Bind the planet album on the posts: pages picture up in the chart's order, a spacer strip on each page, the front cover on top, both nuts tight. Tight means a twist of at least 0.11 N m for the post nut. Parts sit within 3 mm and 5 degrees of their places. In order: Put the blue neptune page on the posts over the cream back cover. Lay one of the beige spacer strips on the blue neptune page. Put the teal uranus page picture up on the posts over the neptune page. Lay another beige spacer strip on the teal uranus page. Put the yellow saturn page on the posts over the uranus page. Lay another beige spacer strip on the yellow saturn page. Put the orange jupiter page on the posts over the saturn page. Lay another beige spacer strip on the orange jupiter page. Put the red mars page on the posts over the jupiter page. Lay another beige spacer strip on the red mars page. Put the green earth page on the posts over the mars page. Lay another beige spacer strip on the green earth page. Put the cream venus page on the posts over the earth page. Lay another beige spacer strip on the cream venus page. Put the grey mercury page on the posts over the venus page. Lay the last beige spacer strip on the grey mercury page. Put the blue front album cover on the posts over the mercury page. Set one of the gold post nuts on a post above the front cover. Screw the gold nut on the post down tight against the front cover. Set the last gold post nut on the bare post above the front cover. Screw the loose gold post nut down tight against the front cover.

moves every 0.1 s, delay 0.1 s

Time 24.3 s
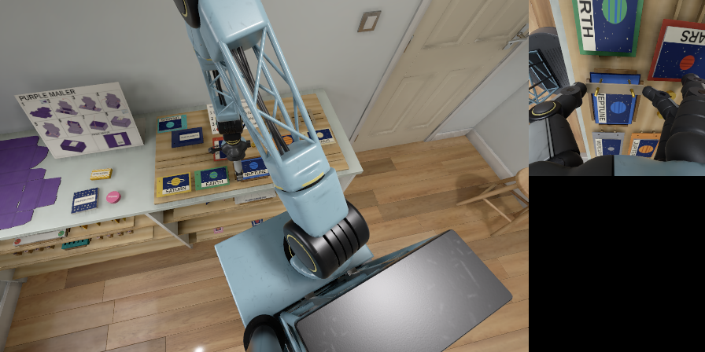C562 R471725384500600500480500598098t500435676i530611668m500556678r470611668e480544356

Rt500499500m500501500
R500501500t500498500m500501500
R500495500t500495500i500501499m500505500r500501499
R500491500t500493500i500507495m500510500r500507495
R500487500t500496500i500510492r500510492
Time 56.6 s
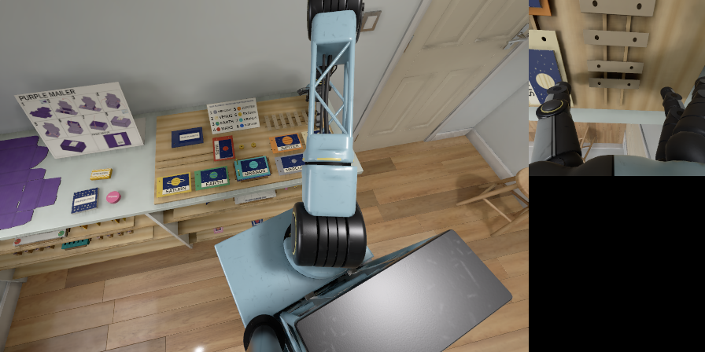C562 R565726469500600500480500598152t500408676i530624657m500590678r470624657e541573393

R500510500t500510500m500491500
R500509500t500510499m500490499
R500508500t500509499m500490499
R499506500t500507500m500490500
R499504499t500506500m500490500
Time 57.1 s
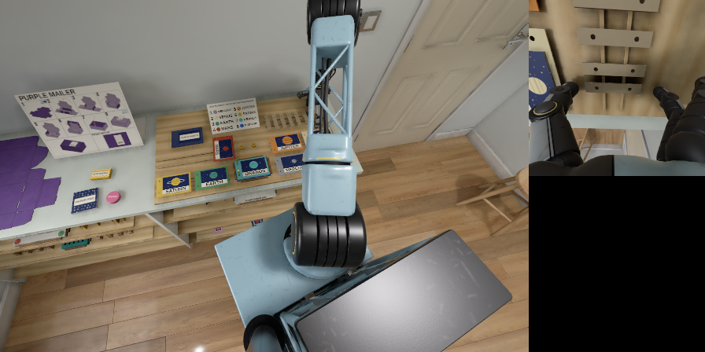C562 R565731469500600500480500598129t500422676i530624657m500574678r470624657e541577394

Rt500507500m500489500
Rt500509500m500487500
R500502500t500510500m500487500
Rt500509500m500488500
Rt500509500m500494501
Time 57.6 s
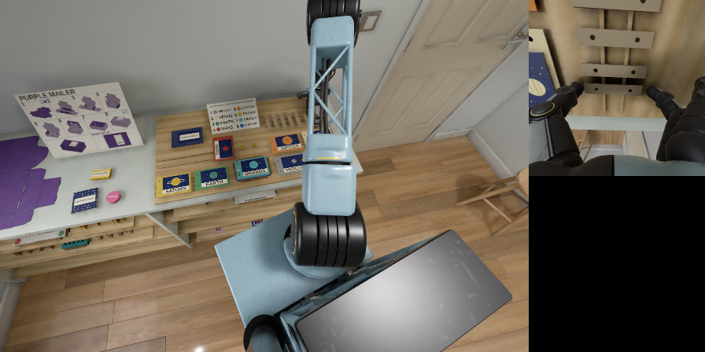C562 R565732469500600500480500598108t500430676i530624657m500562677r470624657e541577395

Rt500509500m500494501
Rt500509500
Rt500498500i500499501r500499501
Rt500498501i500494505m500493501r500495505
R500500499i500493506r500493506
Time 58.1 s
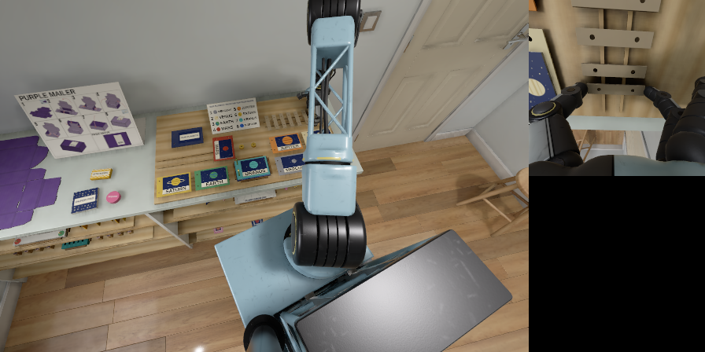C562 R565732469500600500480500598098t500437676i530624657m500558678r470624657e541577395

R500497499t500503500i500492506m500492500r500493506
R499493498t500504500i500493505
R493488493t500505500i500494505r500496503
R486485485500501500500i500496503
R477484476i500497502
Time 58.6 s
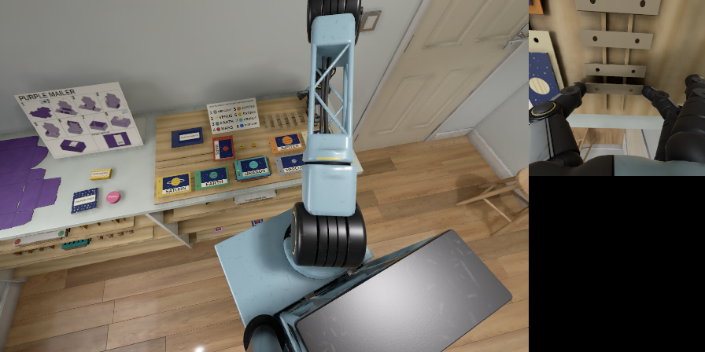C562 R564729468500600500480500598097t500434676i530614665m500555678r470616664e540574393

R470485469i500498501r500497502
R463487464
R459489460499501500500
R454490456r500498501
R452492454
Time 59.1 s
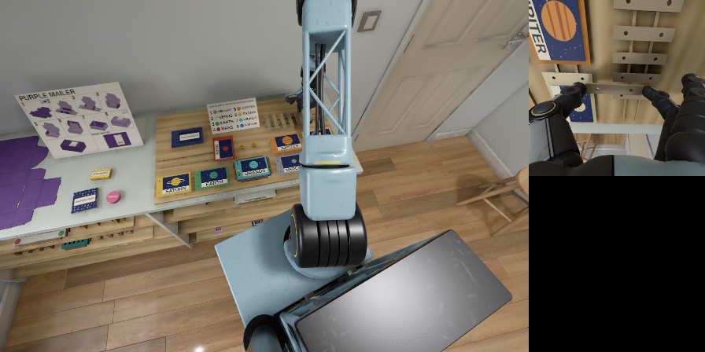C562 R547722451500600501481499598097t500435676i530611668m500555678r470613667e531559385

R451493454
R450494454
R450494454
R450495454e465483477
R450495455
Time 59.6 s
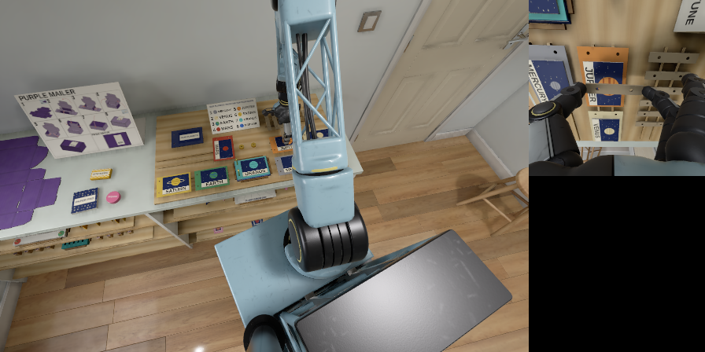C562 R521718427500600501482500598097t500435676i530611667m500555678r470611667e515546373

R450495455500499500500
R450495455
R452496456
R454496458
R457496461
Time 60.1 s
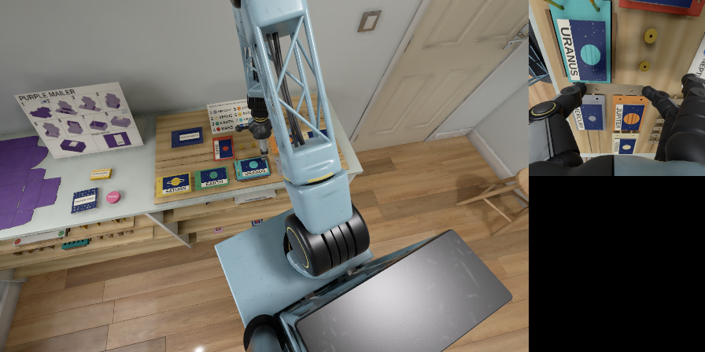C562 R495716403500600501481499598097t500435676i530611667m500555678r470611667e497539360

R462496466499499500500
R467497471
R475497478
R484498484
R492499492
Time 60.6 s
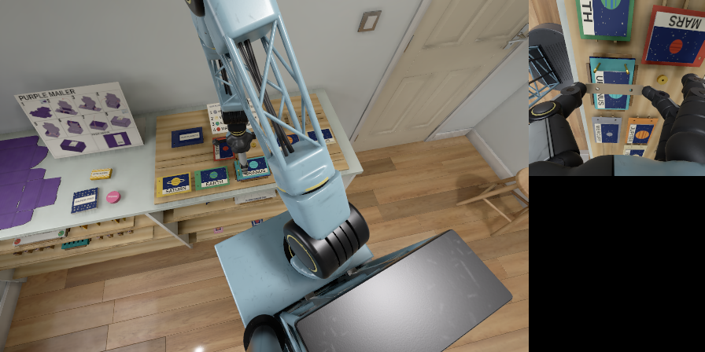C562 R476714386501600501480500598097t500435676i530611667m500555678r470611667e484535348

hold
hold
hold
R496502501
R492505501
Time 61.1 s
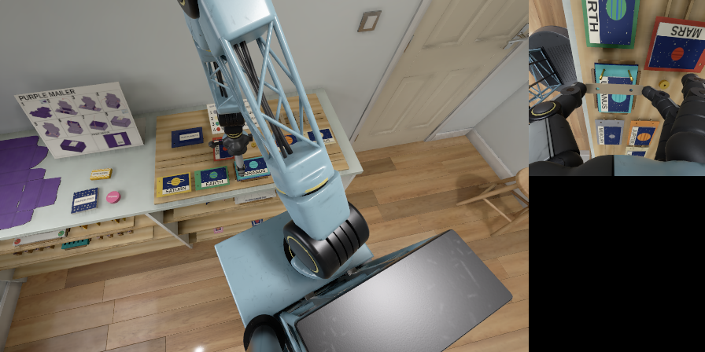C562 R474714384500600500480500598097t500435676i530611667m500555678r470611667e483535347

R492508500
R495510500
R498509500
R500509500
R500508500
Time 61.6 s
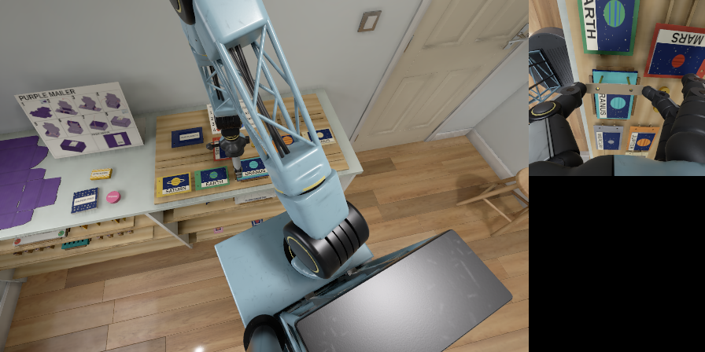C562 R471718384500600500480500598097t500435676i530611667m500555678r470611667e480539349

R500507500
R500504500
R500502500
hold
hold
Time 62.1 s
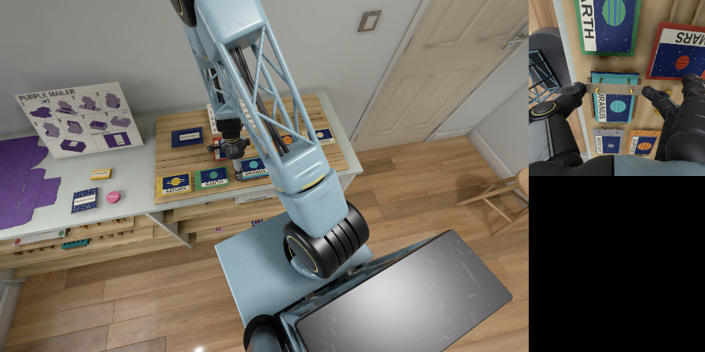C562 R471721385500600500480500598097t500435676i530611667m500555678r470611667e480541352

R500510500t500503500m500496500
R500520500t500501500m500499500
R501523501t500499500m500501500
R501518500
R500509499501500500500t500499500m500501500
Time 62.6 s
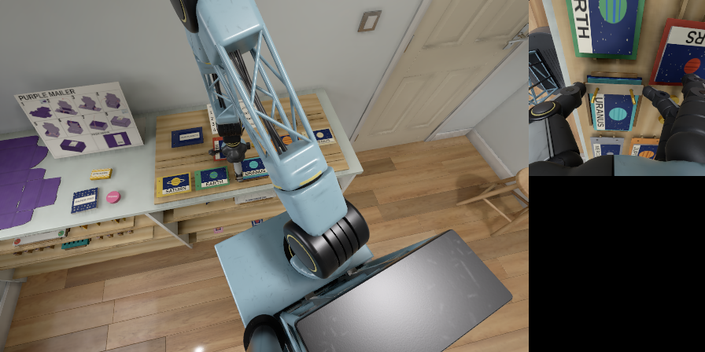C562 R471728385500600500480500598100t500433676i530611667m500556678r470611667e479546357

R500501500t500499500m500501500
R500494500t500496500m500503500
R498490499500499500500t500494500i500504497m500508500r500504497
R487487496500491500500t500493500i500509494m500512500r500509494
R472484492500482500500t500490500i500510492m500513500r500510492
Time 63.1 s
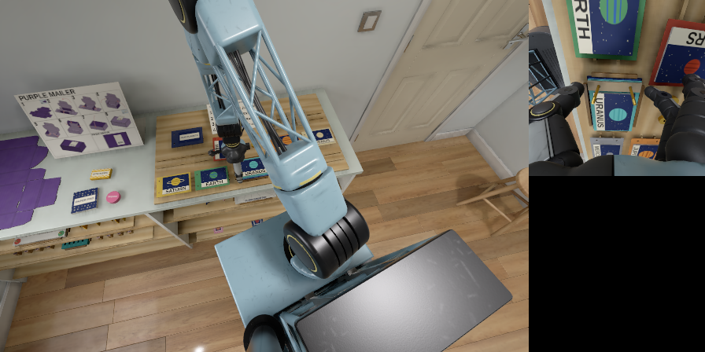C562 R470727384500600501478499598109t500429676i530613666m500562678r470613666e478546357

R457485488500474500500t500491500i500508494m500512500r500508494
R448489486500469500500t500490500i500504496m500511500r500504496
R440494485499465500500t500492501m500511500
R436498483499463500500t500489500i500505496m500511500r500505496
R434501482500463500500t500494501i500503497m500511500r500503497e470510480
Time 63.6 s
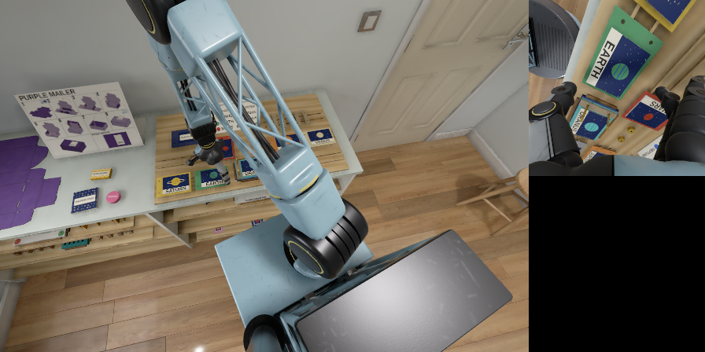C562 R445721378500600500431500572143t500416676i530620661m500582678r470620661e469543345

R434504481500463500500i500504496r500504496
R435505482500463500500t500496500i500502498m500503500r500502498
R439506484500464501500
R444506485500466501500
R451506486500470501500
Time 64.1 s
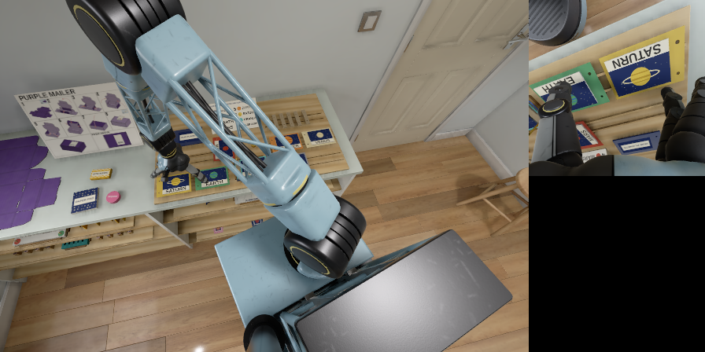C562 R411724369500600500401500513152t500407676i530625657m500591678r470625657e454550337

R461505490500476501500
R474504493500483501500
R487502497500491501500
R496501498
hold
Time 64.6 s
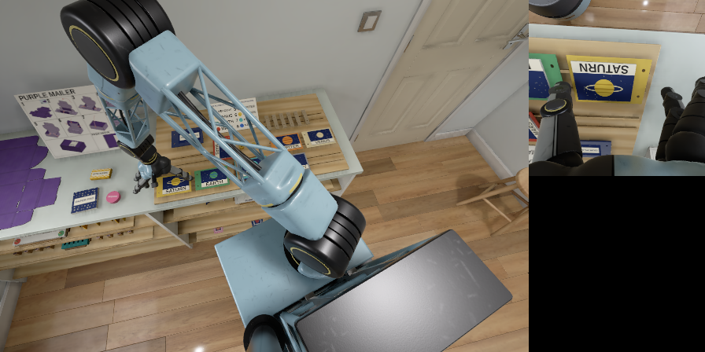C562 R396726364500600500402500479152t500407676i530625657m500591678r470625656e448557337

hold
hold
hold
R501503500
R501508501
R501511501
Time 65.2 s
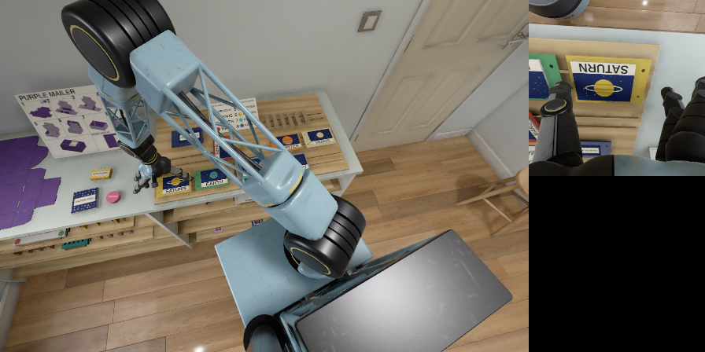C562 R396726364500600500402500480152t500407676i530625657m500591678r470625656e448557338

R499511500
R497508499
R494504498
R492502498t500502500
R492500498
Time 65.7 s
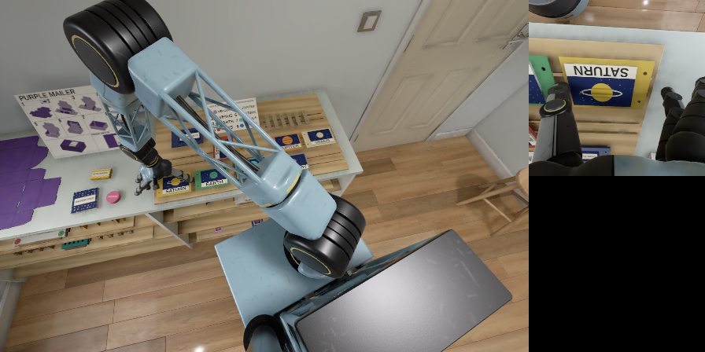C562 R395730364501600500402501480152t500405675i530625657m500591678r470625656e446560338

R496498499t500504501
R501496500t500504501
R506498502t500503501
R509502502t500501501
R506507502t500499500
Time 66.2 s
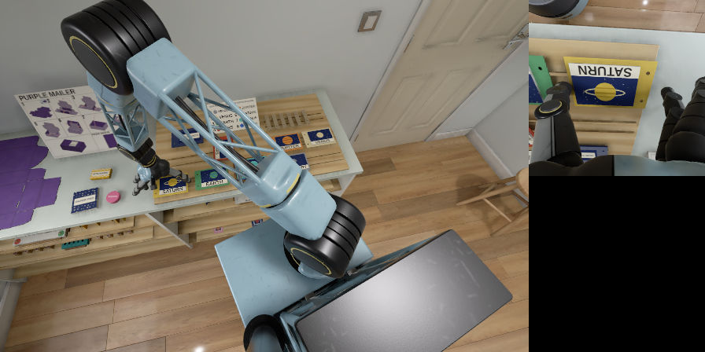C562 R394730364500600500402500480152t500409676i530625657m500591678r470625656e446560338

R502509501
R501506500t500499500
hold
hold
R500501500
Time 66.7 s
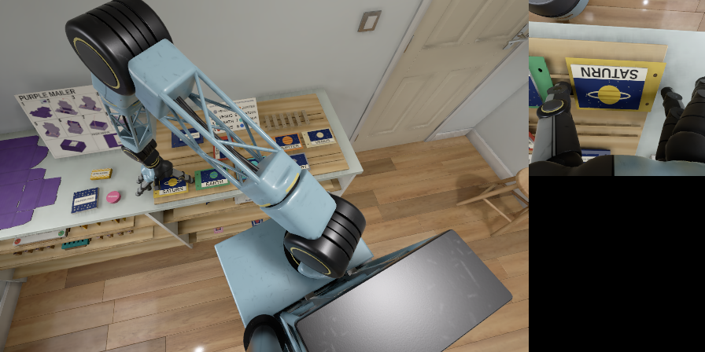C562 R396732365500600500402500480152t500407676i530625657m500591678r470625656e445561339

Rt500502500m500498500
Rt500505500m500494500
Rt500509500m500492500
Rt500505500m500496499
Rt500505500m500496499
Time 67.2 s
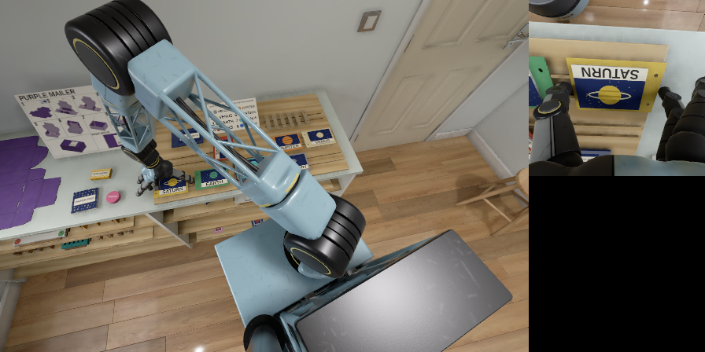C562 R396732365500600500402500480151t500410676i530625657m500584679r470625656e445562339

Rt500502502i500498502m500496502r500498502
Rt500503502i500493506m500495502r500493506
Rt500506502i500493506m500493502r500493506
Ri500493506r500493506
R500499500i500494505r500494505
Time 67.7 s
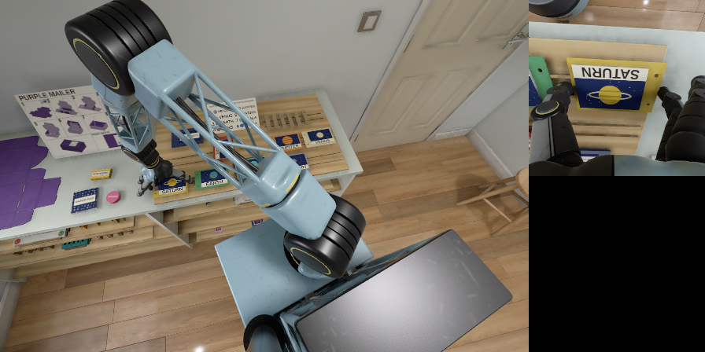C562 R396732365500600500402500480148t500411676i530620661m500583678r470620661e445562339

R500497500
R500495500i500499501r500499501
R502491500
R508485502
R516480506i500501499r500501499
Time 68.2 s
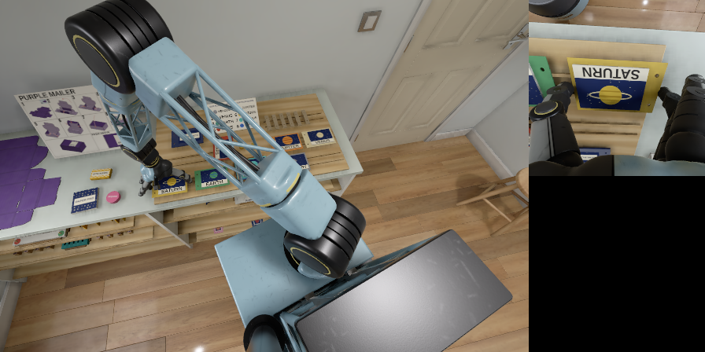C562 R396730364500600500402500480148t500413676i530616665m500584678r470616665e447560339

R526478510
R536477513
R545478515
R553480517
R558482518e536476509
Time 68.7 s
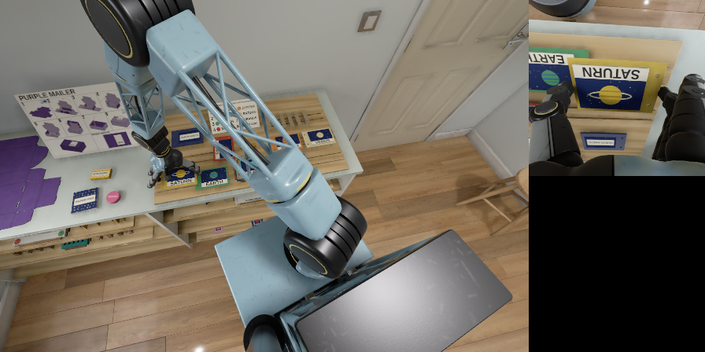C562 R411719370499600500402499480148t500413676i530613667m500584678r470613667e459548341

R561484519
R563487519
R565490520
R565493520
R564497520
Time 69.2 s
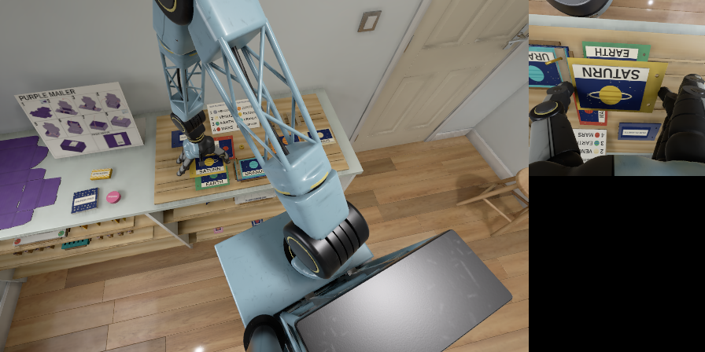C562 R443712380499600500402499480148t500413676i530613667m500584678r470613667e481537347

R562501519
R559504518
R552506516
R545506513
R534506510
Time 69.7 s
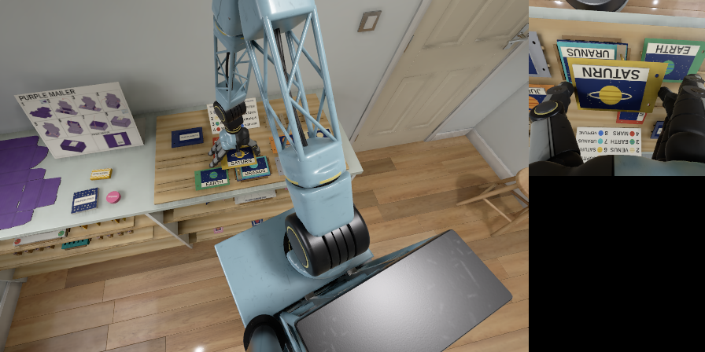C562 R475712389499600500402499480148t500413676i530613667m500584678r470613667e501535357

R523505507
R512503504
hold
hold
hold
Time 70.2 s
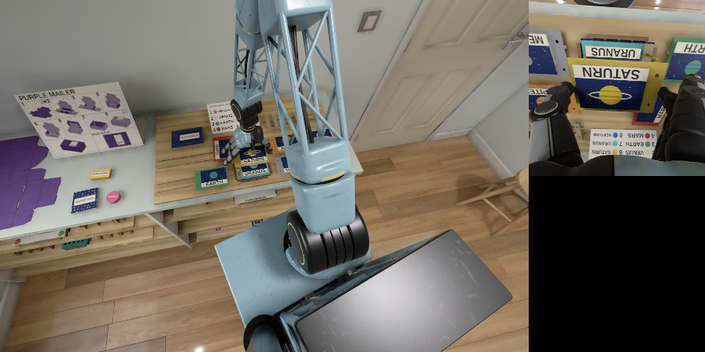C562 R486714393499600500402499480148t500413676i530613667m500584678r470613667e508536360

R501501496
R502503492
R502506488
R502509487
R502509491
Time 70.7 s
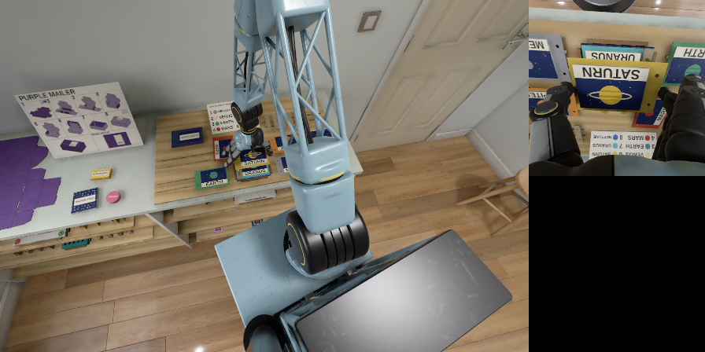C562 R486716390499600500402499480148t500413676i530613667m500584678r470613667e506536360

R501508496
R501508499
R500508500
R500508500
R500507500
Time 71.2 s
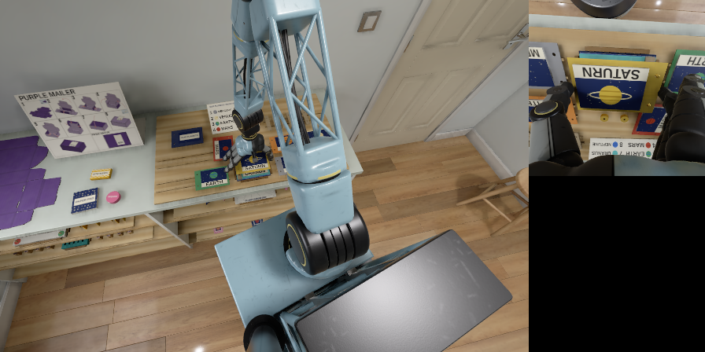C562 R487720387500600500402500480148t500413676i530613667m500584678r470613667e503539363

hold
R500501500
hold
hold
R500509500t500502500i500502499m500496501r500502499
R500517500t500499500i500501500m500500501r500501500
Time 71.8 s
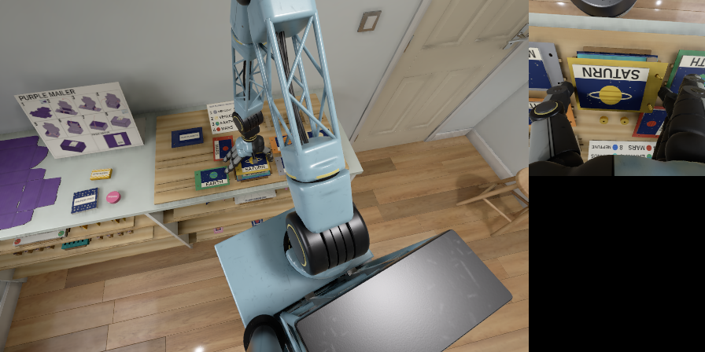C562 R487722387500600500402500480148t500413676i530613667m500584678r470613667e503541364

R500519500m500501500
R500515500
Rt500499500m500501500
R500499500
R500492500t500496500m500505500
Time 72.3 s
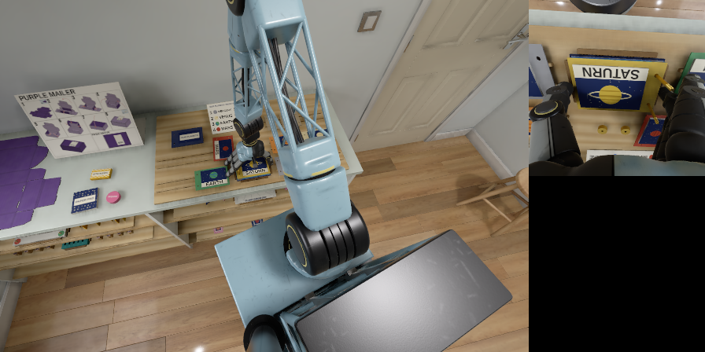C562 R487730387500600500402500480152t500411675i530612667m500586678r470612667e499546368

R500488501i500507495m500505500r500507495
R496485509500504500500
R492483518500509500500t500500501i500506495r500506495
R494485528500514500500i500507494r500507494
R501488535500517500500i500506495r500506495
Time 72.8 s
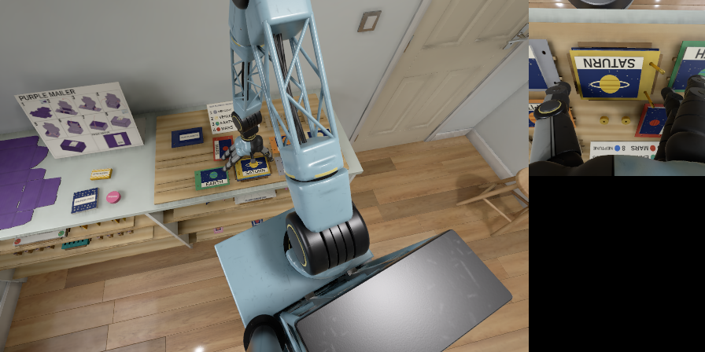C562 R485723391500600500401500486152t500407675i530618663m500591678r470618663e502542365

R513492542500521500500
R524495546500524500500i500502498r500502498e517505511
R534497549500526501500e520508514
R541498550500527501500e522510516
R546500549500529500500i500503497r500503497e523512517
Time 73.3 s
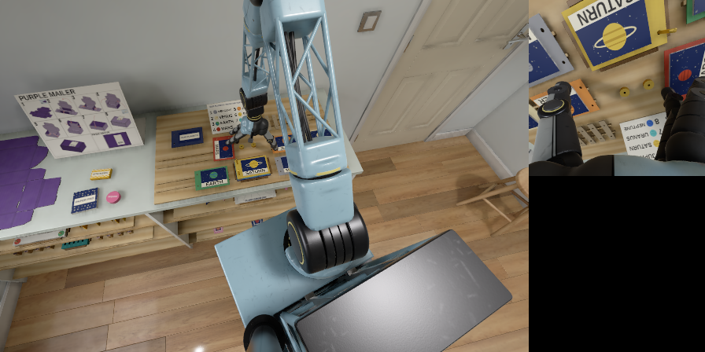C562 R493719413500600500403500525152t500407676i530623659m500591678r470623659e510544369

R549502548500530500500e522514517
R551503547501530500500e520516517
R552504546501529500500e519517517
R552504544501528499500e519519517
R552505543500527499500e519521518
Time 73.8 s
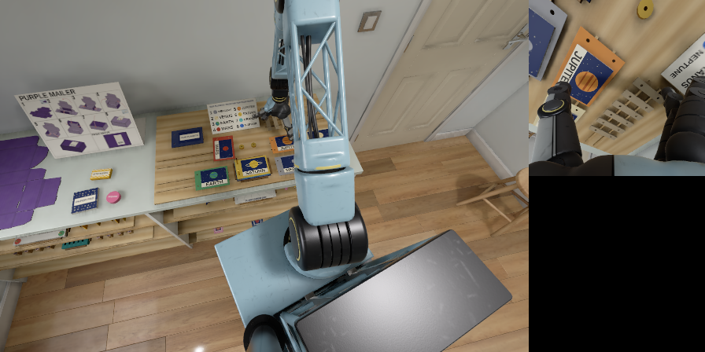C562 R519720438499600500430499572152t500407676i530622659m500591678r470622659e521552379

R552506541500525500500e519523518
R551506540501522500500
R547507536501519500500
R541506531501516500500
R532507524501511500500
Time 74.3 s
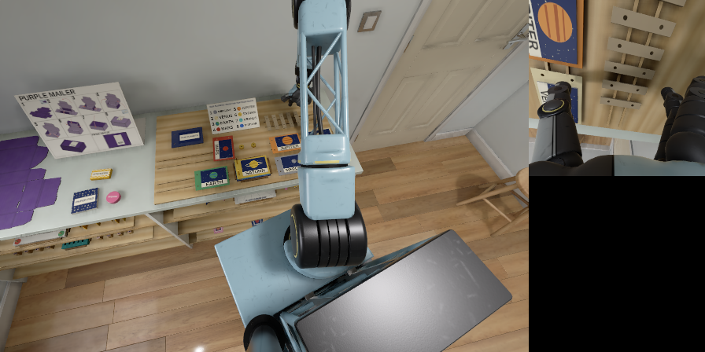C562 R546723460500600499468500595152t500407676i530622659m500591678r470622659e531565388

R522506517501507499500
R511504509501504499500
hold
hold
hold
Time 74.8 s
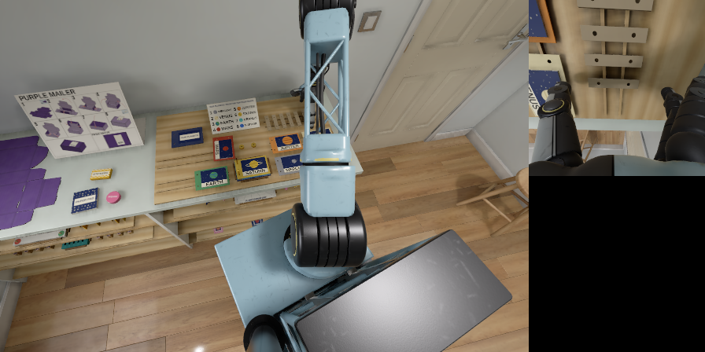C562 R557726467500600500481500598152t500407676i530622659m500591678r470622659e536571392

R500504500t500502500i500503497m500497501r500503498
R500508499500499500500t500505500m500494501
R500510499t500508499m500491500
R500510500t500510500i500503497m500490500
R499509500t500510499m500490499
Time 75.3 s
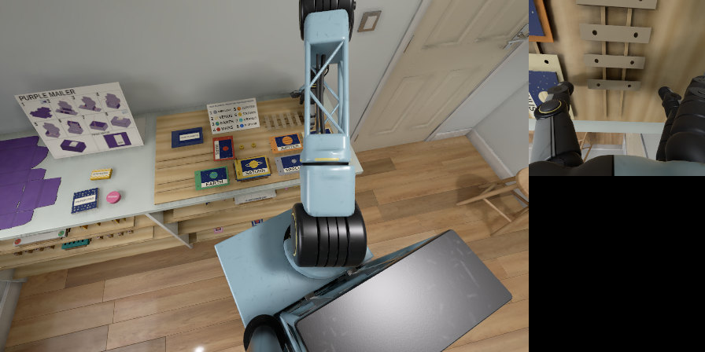C562 R557729467500600500480500598148t500413676i530622660m500584679r470624657e536573393

R500508500t500509500m500490500
R500505500t500507500m500490500
R500504500t500506500m500489500
Rt500507500m500489500
Rt500509500m500488500
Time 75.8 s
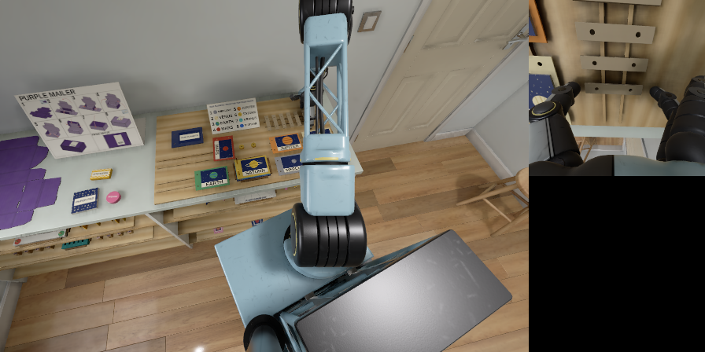C562 R556732467500600500480500598122t500424676i530621660m500569678r470625657e536575394

Rt500510500m500487500
Rt500510500m500489500
Rt500510500m500494500
Rt500510500m500495500
Rt500510500
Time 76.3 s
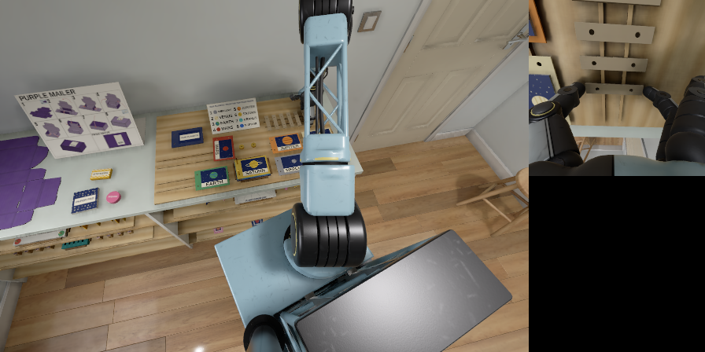C562 R556732467500600500480500598101t500433676i530621660m500557677r470625657e536575394

Rt500499501i500503497m500495501r500499501
R500501499t500499501i500500499m500494501r500494505
R500500499i500498501r500493506
R500497499t500503500i500499501m500492500r500492506
R499493499t500504500i500501499r500493505
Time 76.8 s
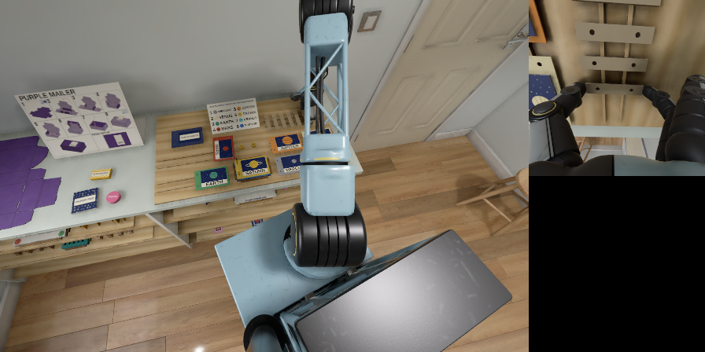C562 R556732467500600500480500598099t500434676i530616665m500556678r470619662e536575394

R493490493t500505500i500502498r500494505
R486488486r500495503
R478488478t500504500i500497502r500497502
R472489472i500495504r500498501
R466490466
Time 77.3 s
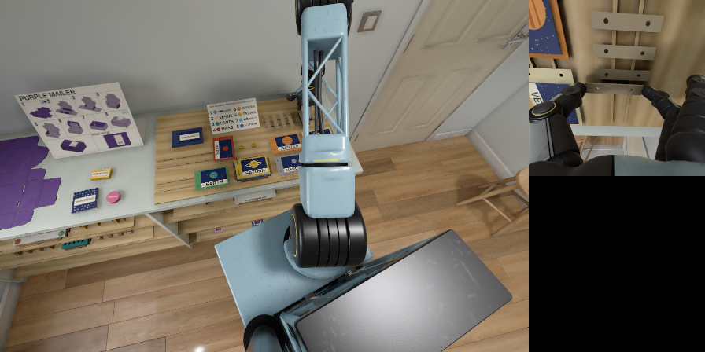C562 R550727460500600501480499598097t500434676i530616664m500555678r470611667e533568390

R462490462
R459490458i500499500
R456491455
R454492454499501500500
R453493453i500499501e468480478
